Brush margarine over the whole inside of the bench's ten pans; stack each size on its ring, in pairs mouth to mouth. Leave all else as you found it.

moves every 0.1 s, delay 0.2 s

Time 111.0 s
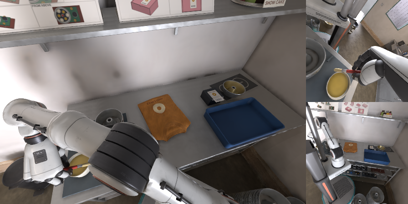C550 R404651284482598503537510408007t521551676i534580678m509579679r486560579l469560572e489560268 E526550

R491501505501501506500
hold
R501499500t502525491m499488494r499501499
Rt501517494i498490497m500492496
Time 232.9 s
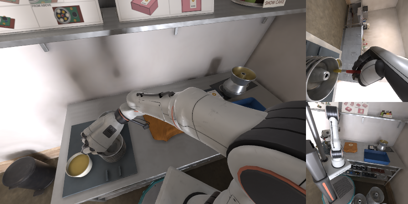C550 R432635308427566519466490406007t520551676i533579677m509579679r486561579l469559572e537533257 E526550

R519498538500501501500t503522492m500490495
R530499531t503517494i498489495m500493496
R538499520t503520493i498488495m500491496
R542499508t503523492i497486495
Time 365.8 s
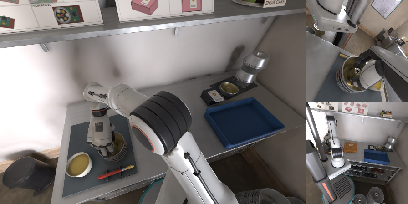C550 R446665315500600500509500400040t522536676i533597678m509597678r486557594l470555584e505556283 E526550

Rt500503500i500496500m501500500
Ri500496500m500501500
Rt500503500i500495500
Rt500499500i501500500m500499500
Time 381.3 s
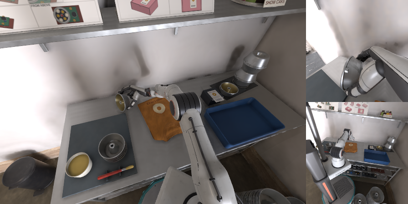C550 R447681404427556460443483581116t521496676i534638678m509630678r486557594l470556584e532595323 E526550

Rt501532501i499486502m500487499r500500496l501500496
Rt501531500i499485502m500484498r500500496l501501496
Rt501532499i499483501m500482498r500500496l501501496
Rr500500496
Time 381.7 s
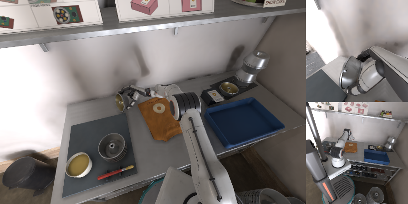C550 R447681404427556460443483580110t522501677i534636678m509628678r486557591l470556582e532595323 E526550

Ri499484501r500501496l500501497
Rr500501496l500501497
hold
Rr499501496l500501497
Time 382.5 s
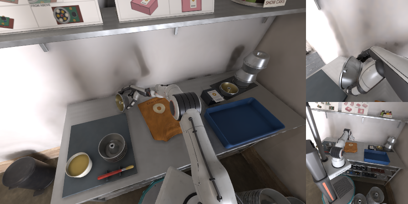C550 R447681404427556460443483581108t521502677i534635678m509627678r486558581l469559574e532595323 E526550

hold
R500496499
R500492499
R501488499
R501487499
R501490499
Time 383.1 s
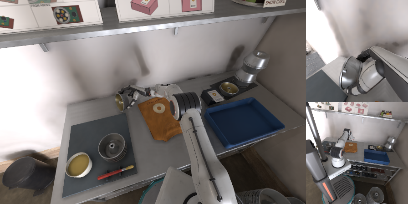C550 R447680404427555460443483581108t521502677i534634678m509627678r486560579l469560572e532594323 E526550

hold
hold
hold
R500487498502499500500
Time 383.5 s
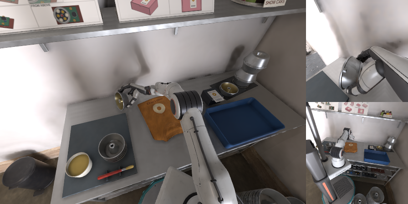C550 R447676405427556461443483581108t521502677i534634678m509627678r486560579l469560572e532592322 E526550

R500477498504498499500
R500477499511495497500
R500487499518492496500
R499489500523489495500
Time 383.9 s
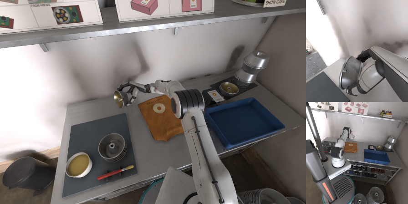C550 R447671404428558462441480578108t521502677i534634678m509627678r486560579l469560572e532589321 E526550

R501490500524488494500
R503489501525488494500
R506491502524488494500
R508491504524488494500
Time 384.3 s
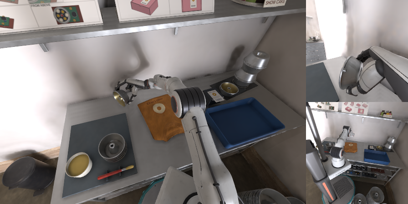C550 R448668406439575474428462557108t521502677i534634678m509627678r486560579l469560572e532585319 E526550

R512492506524488493500
R517493508524488492500
R523494509524488492500
R531495513524488491500
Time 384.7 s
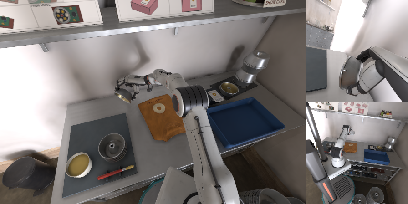C550 R452665409451587495415454527108t521502677i534634678m509627678r486560579l469560572e532582318 E526550

R539495516523488490500
R548496518521490489500
R555495520518493489500
R559494521515495490500
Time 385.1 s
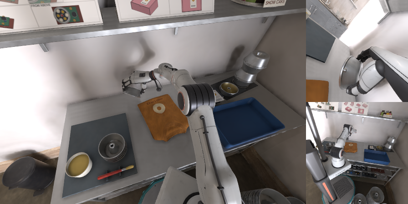C550 R468664417463591520407463495108t521502677i534634678m509627678r486560579l469560572e536579317 E526550

R560494520513497491500
R560494519511499493500
R561493518509501494500
R561492516507503494500
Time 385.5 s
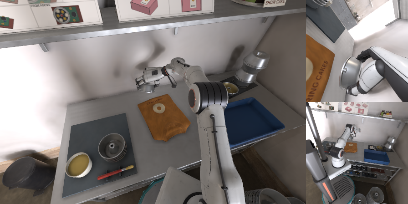C550 R494662428474589538404479482108t521502677i534634678m509627678r486560579l469560572e545576317 E526550

R561491515507504495500
R562491513506505496500
R562491512506505497500
R562490511506506497500
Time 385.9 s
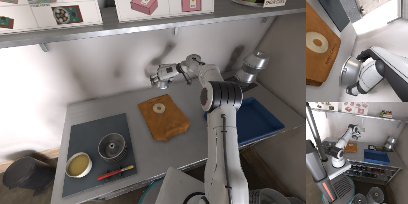C550 R521659436482585549402488484108t521502677i534634678m509627678r486560579l469560572e555575316 E526550

R563490510505507498500
R563490508505508498500
R563491507505509499500
R563490506505509499500
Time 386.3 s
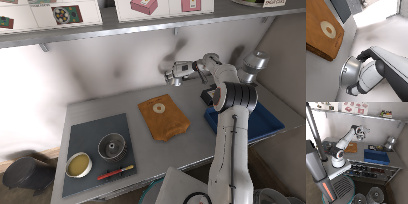C550 R549656441489582557401492492108t521502677i534634678m509627678r486560579l469560572e565576315 E526550

R563491504505509499500
R564492502506509500500
R564493501506509500500
R564495500506510500500
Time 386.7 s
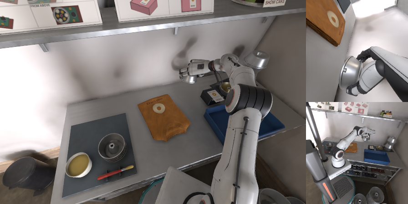C550 R576652444497577563400493505108t521502677i534634678m509627678r486560579l469560572e575577312 E526550

R563497499506510499500
R564499498506510499500
R564502497507510499500
R563505496507510498500
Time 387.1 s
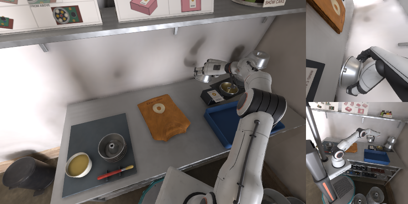C550 R601650444505572569402491516108t521502677i534634678m509627678r486560579l469560572e585579309 E526550

R561509494507509497500
R561514494507509497500
R560519493507509496500
R554520492506508495500
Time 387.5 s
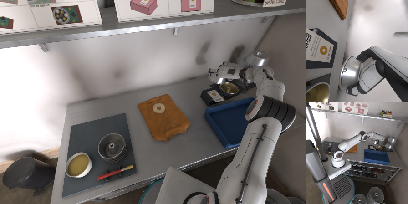C550 R633653443517564575405491530108t521502677i534634678m509627678r486560579l469560572e595586307 E526550

R545520491505508495500
R533516493504506496500
R522511494502504497500
R511505497
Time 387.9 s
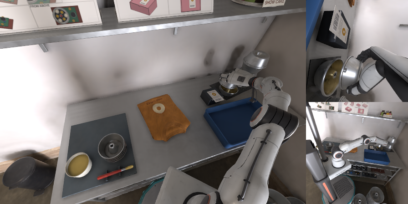C550 R656662440529557577409493540108t521502677i534634678m509627678r486560579l469560572e603595304 E526550

R502500499
hold
hold
hold
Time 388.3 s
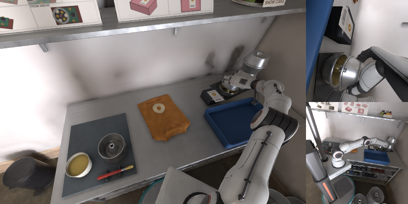C550 R661664439532555577409495542108t521502677i534634678m509627678r486560579l469560572e605598304 E526550

R499499499501500500500
hold
R499502497498500498500
R498505495495500497500
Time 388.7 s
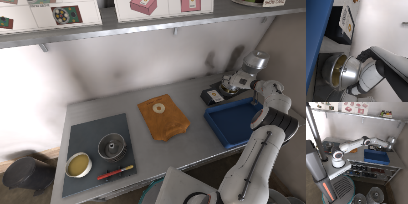C550 R660664439532555577409495542108t521502677i534634678m509627678r486560579l469560572e605598304 E526550

R497506495495500498500
R498507496496501498500t500531499i500485501r499501500
R499507497497500499500
R499506498
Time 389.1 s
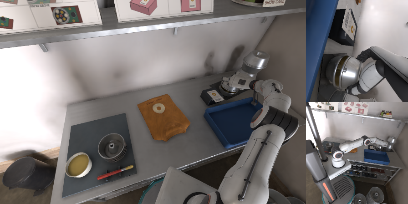C550 R660667437534558574409500542108t521502677i534634678m509627678r486560579l469560572e605596304 E526550

R500506499
R499506499
hold
hold
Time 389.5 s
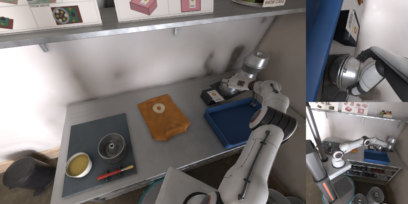C550 R660670437534560573409501542108t520501677i534634678m509627678r485561580l469560572e604598304 E526550

Rt503532500
hold
Rt502524501i499489502m500487499
Rt501508501i500496501m500496500
Rt500499500i500501500m500501500
Rt500499500m500501500
Rt500499500i500502500m500502500
Rt500499500i500502500m500502500
Rt501495500i500506500m500507500r500499502l500499502
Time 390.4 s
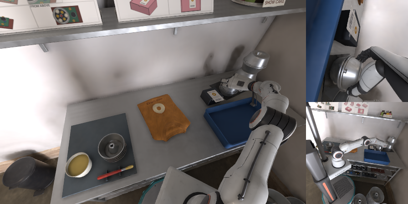C550 R660671437534559573409501542112t519499676i534636678m509629678r485561580l469560572e605598304 E526550

Rt502490500i499506501m500516500r500498506
Rt502490499i499505500m500515500r500498505l501497507
Rt501494499i500504499r500498509l501499504
R500499499l501498507
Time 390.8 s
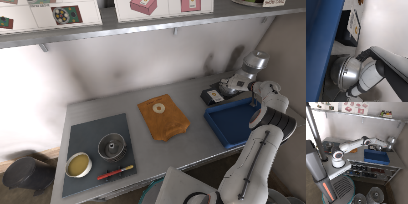C550 R660671437534560573409501542131t521490677i534643678m509642678r485559584l468558574e605598304 E526550

Rr500499507l501499506
Ri500501500r500500503l501499505
Rr500500502
Rl501500501
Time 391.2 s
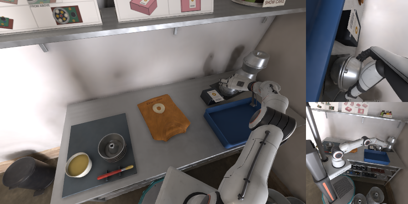C550 R660671437534560573409501542136t521486676i534646677m509647678r486557592l469556583e605598304 E526550

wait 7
R499496498
R498484496
R496471492
R492467485
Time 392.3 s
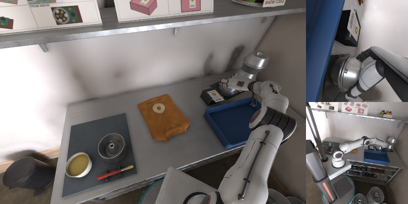C550 R660671437534560573409501542136t521487676i534647678m509647678r486557594l470556584e605598304 E526550

R490473480
R493485485
hold
hold
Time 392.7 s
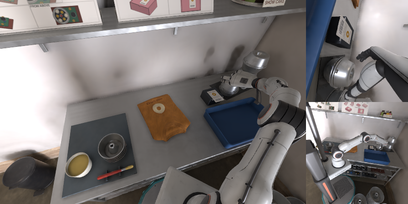C550 R658660433535559573409501542136t521487676i534647678m509647678r486557594l470556584e602583300 E526550

R500499500
hold
hold
hold
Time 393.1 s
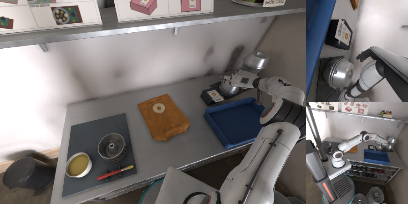C550 R657658430534559573409501542136t521487676i534647678m509647678r486557594l470556584e601581299 E526550

hold
R499498499
hold
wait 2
R484498501498497500500t500509501i500493500m500495500
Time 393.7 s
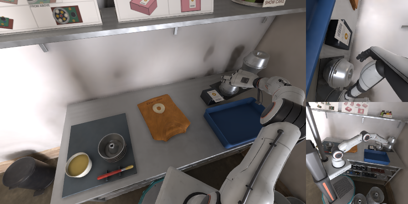C550 R657658430534560573409501542136t521487676i534647678m509647678r486557594l470556584e601581299 E526550

R466497502496494500500t500515501i500488500m500489500
R448496502494490500500t500514501i500488500m500488500
R439497499492488501500t500511500i500488500m500488500
R432497496490487501500t500511500i500487500m500488500
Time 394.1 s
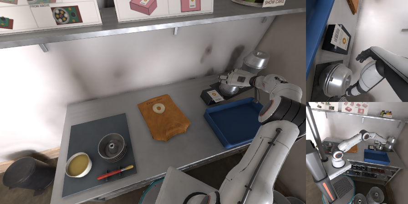C550 R647657431530562572407502537118t521498677i534636678m509639678r486557594l470556584e599579300 E526550

R429498493489486501500t500512500i500488500m500488500
R428499489488485501500t500511500i500488500m500488500
R428501486488485501500t500509500i500488500m500488500
R430502483488485500500t500509500i500488500m500488500
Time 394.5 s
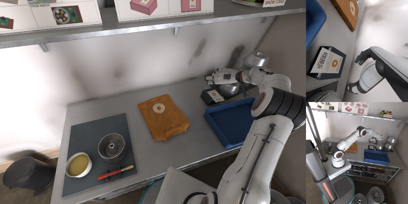C550 R621657430518571568402505520092t521511677i534622678m508625678r486557594l470556584e589572302 E526550

R429504480487484500500t500509500i500488500m500488500
R430505477486484499500t500509500i500488500m500488500
R431505476487485499500t500509500i500488500m501488500
R431505476487485499500t500510500i500488500m501488500
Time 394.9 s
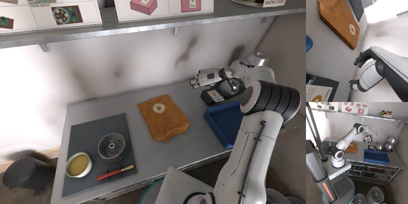C550 R586659422503584555400508494061t521524677i534605678m508607678r486557594l470556584e578566304 E526550

R431505475487484499500t500511500i500495500m500494500
R431505475488484498500t500511500i500496500m500494500
R431504475489485497500t500503499i500497499m500497499
R429502475489485497500t501510497i499493498m500491498r500500497l500500498
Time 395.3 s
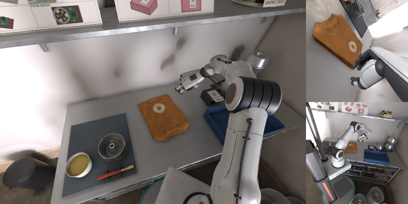C550 R556662411496592539405508471036t521536677i534593678m509595678r486557594l470556584e567564306 E526550

R429501476490486497500t500502500i500499500m500499500r501500500l500500501
R430501477492487497500t501509498i500498499m500497499r500500498l500500499
R429499477493487497500t499497501i500503501m500503501r500500502l500500502
R429497476494488497500t499497501
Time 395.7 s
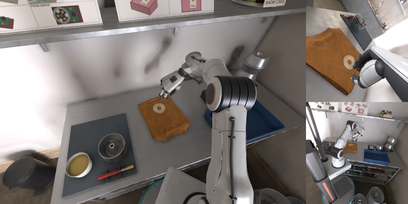C550 R526664401495597524414508450024t522544676i533588677m509589677r486557593l470556584e553564308 E526550

R429497474495489497500i500503501
R432497473496490498500
R432496471497490498500
R434495468497491498500
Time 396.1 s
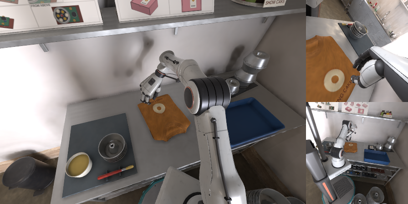C550 R495663390497599515424508435028t521542677i533591678m509591678r486557594l469556585e538566309 E526550

R433494466497491498500
R437494463498491499500
R438495459498491499500
R441495455498492498500
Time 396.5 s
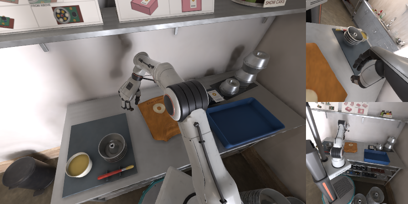C550 R466662377500599511435508425028t521541677i533591678m509591678r486557594l469556585e524567306 E526550

R443496452497492498500
R447496448497491498500
R452497445497490498500
R456499441497490497500
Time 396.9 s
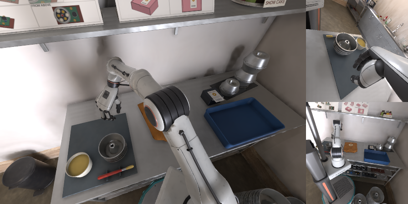C550 R440660357503600508445509417028t521541677i533591678m509591678r486557594l469556585e510568300 E526550

R461501437496490496500
R468503434495489494500
R476505432495488492500
R488510431494487491500
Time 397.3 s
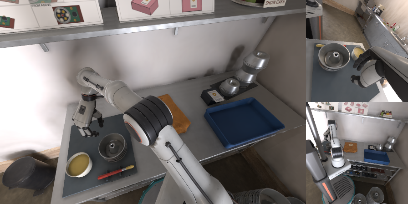C550 R422660331509600505459508409028t521541677i533591678m509591678r486557594l469556585e498569292 E526550

R499513430493485489500
R513517432492483485500
R526519437492481482500
R540521449491479480500
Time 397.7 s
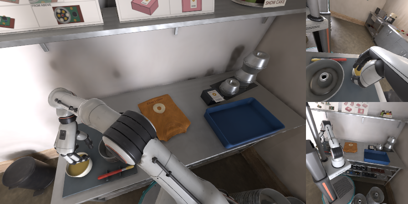C550 R418665301524597500481505402028t521541677i533591678m509591678r486557594l469556585e488571282 E526550

R548520459491479479500
R550517472491480479500
R545513483492483482500
R536509491494487486500
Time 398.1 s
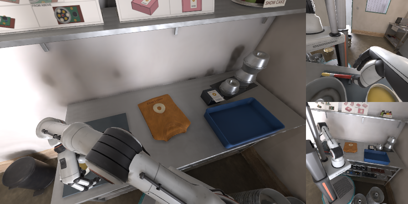C550 R436673280550586502513495401028t521542677i533591678m509591678r486557594l469556585e480575273 E526550

R526505496495491489500
R515502499497495494500
hold
hold
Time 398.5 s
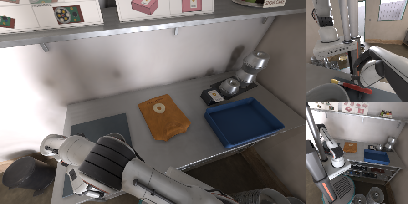C550 R449676276564577506528484405028t521542677i533591678m509591678r486557594l469556585e476580270 E526550

hold
hold
R502500501
R503500501
R504501501
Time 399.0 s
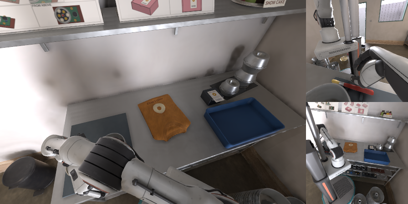C550 R450676277565576506529483406028t521542677i533591678m509591678r486557594l469556585e475580270 E526550

R503500501
hold
hold
R501500501
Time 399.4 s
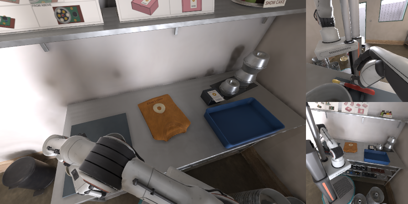C550 R451676277565576506529483406028t521542677i533591678m509591678r486557594l469556585e476580270 E526550

R499504507
R498509513
R497513516500499500500
R497515515
R498515510
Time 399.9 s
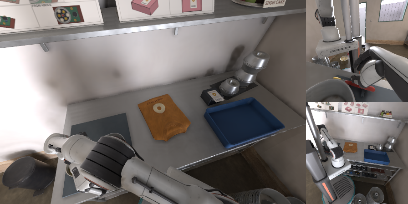C550 R450678280565576506529483406028t521542677i533591678m509591678r486557594l469556585e475583272 E526550

R499514506
R500513504
R501511503
R501506501
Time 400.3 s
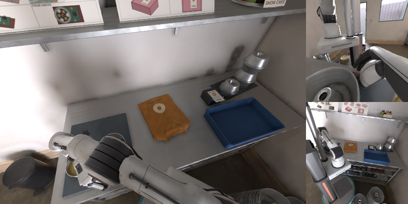C550 R448685285565575506530482406028t521542677i533591678m509591678r486557594l469556585e473590274 E526550

R501502500
hold
hold
Rt499505500i500496500m500495500
